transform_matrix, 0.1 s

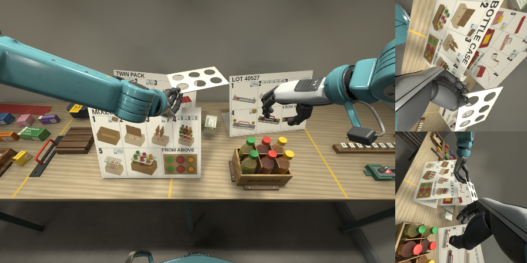R 418 -213 368, 30 -16 -94, 61 79 6, 41, tips 15 19 125, 24 75 126, 7 75 125. L 557 63 344, 92 -39 -1, 1 0 100, 0, tips 15 -39 124, 24 -52 125, 7 -52 125. Base. Head 0 48. Camera 111 -2 649, 67 0 -74, 0 -100 0
right matrix: -0.738 0.606 0.299 0.418 0.587 0.794 -0.159 -0.213 -0.333 0.058 -0.941 0.368; gripper: 0.041; thumb: 0.015 0.019 0.125; index: 0.024 0.075 0.126; middle: 0.007 0.075 0.125
left matrix: 0.389 0.009 0.921 0.557 0.921 0.001 -0.389 0.063 -0.004 1.000 -0.008 0.344; gripper: 0.000; thumb: 0.015 -0.039 0.124; index: 0.024 -0.052 0.125; middle: 0.007 -0.052 0.125
base: 0.000 0.000 0.000
head: -0.001 0.832

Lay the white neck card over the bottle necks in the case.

right matrix: -0.738 0.606 0.299 0.418 0.587 0.794 -0.161 -0.212 -0.334 0.057 -0.941 0.369; index: 0.024 0.076 0.125
left matrix: 0.390 0.009 0.921 0.557 0.921 0.002 -0.390 0.064 -0.006 1.000 -0.008 0.344; thumb: 0.015 -0.048 0.120; index: 0.023 -0.048 0.124; middle: 0.005 -0.047 0.123
base: -0.002 -0.017 -0.002
head: -0.002 0.832
